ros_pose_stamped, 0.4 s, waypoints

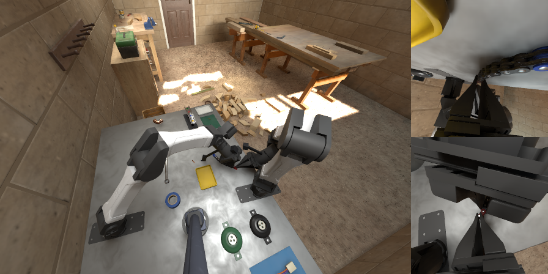R 183 -247 29, 5 65 -75, 100 -7 0, 3. L 200 -222 14, -41 -56 -72, 84 -54 -5, 11. Camera -86 -18 640, 62 -15 -77, -23 -97 0
right_pose: {position: {x: 0.1827, y: -0.2471, z: 0.0288}, orientation: {x: -0.686, y: -0.637, z: -0.258, w: 0.237}}
right_gripper: {position: 0.0035}
left_pose: {position: {x: 0.1999, y: -0.2220, z: 0.0138}, orientation: {x: 0.810, y: 0.450, z: -0.342, w: 0.159}}
left_gripper: {position: 0.0106}

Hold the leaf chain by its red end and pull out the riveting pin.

right_pose: {position: {x: 0.1829, y: -0.2467, z: 0.0317}, orientation: {x: -0.686, y: -0.635, z: -0.259, w: 0.241}}
right_gripper: {position: 0.0000}
left_pose: {position: {x: 0.2000, y: -0.2215, z: 0.0137}, orientation: {x: 0.810, y: 0.450, z: -0.341, w: 0.158}}
left_gripper: {position: 0.0091}
